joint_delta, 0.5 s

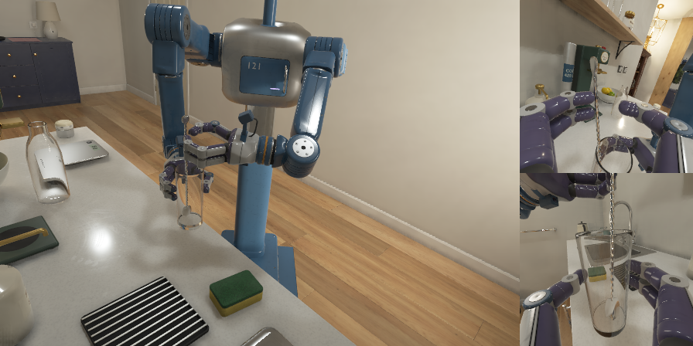R joints 112 4 117 155 -92 -94, 623 -152 144, 93 37 -5, 37 -93 0, 55, tips 0 -36 145, 12 36 146, -12 36 146. L joints 106 -15 50 103 -85 -26, 662 -149 290, -5 -100 6, -98 6 18, 30, tips 0 24 130, 12 -23 131, -12 -23 131. Torso joints 837. Camera 1294 -7 548, -89 2 -46, -2 100 9

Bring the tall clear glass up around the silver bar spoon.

R501499501501499500485t500523494i500483497m500480496 L505509510495493496520t500510500i500489502m500489502
